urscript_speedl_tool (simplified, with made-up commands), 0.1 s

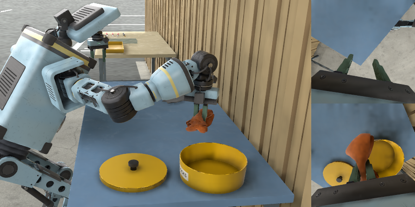R 161 476 1137, -1 100 -1, 94 1 -33, 15. L -329 477 2036, 0 100 0, -87 0 -50, 59. Base. Camera 642, 0 34 94, 100 -1 0

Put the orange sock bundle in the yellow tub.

right: speedl(in_tool([-0.022, 0.019, 0.003, 0.00, 0.00, 0.00]), a=5)
right: rq_move(238)
left: speedl(in_tool([0.000, 0.000, 0.000, 0.00, 0.00, 0.00]), a=5)
left: rq_move(119)
set_base([0.000, 0.000, 0.00])
